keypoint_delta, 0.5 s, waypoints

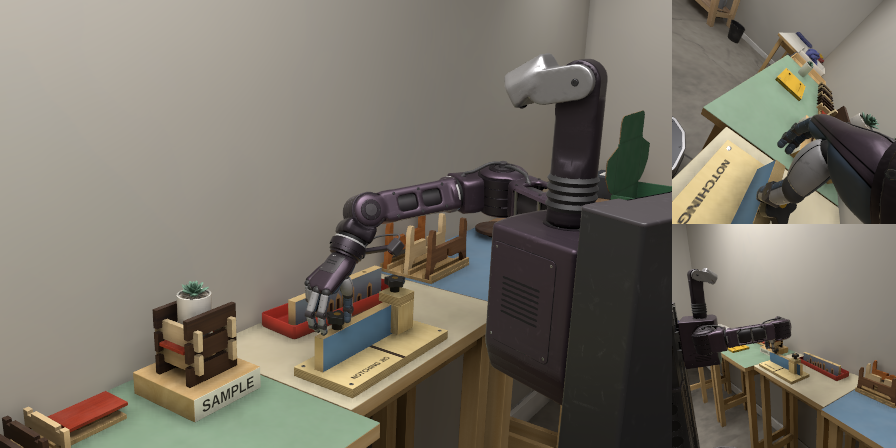R -2 533 1243, 0 100 0, -67 0 -74, 51, tips 15 2 104, 20 66 106, 5 66 105, -9 34 55, -18 33 50. Base. Camera 641, 0 28 96, 100 -1 0

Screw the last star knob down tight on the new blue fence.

R480501529485500494514500506t497514500i500501500m500500500r500500500l500500500 B500500500
